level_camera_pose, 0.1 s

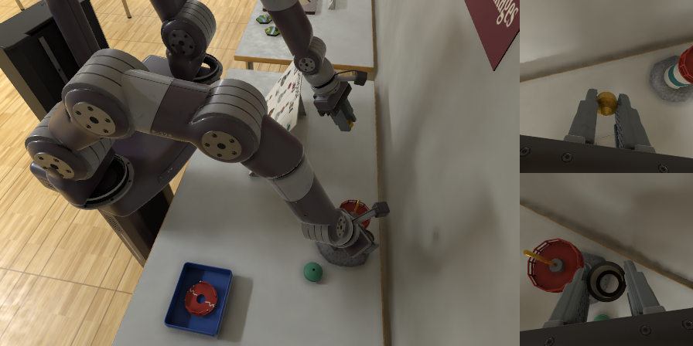R 227 702 356, 56 78 27, 45 -1 -89, 43. L 219 615 653, 52 85 -10, -51 22 -83, 24. Base. Camera 917, -2 78 62, 100 3 0
R557676339556578527545499411043 L555654413552585490449522417024 B500500500

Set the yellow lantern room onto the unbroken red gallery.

R557664346554578530549500413035 L555654413552585490449522417015
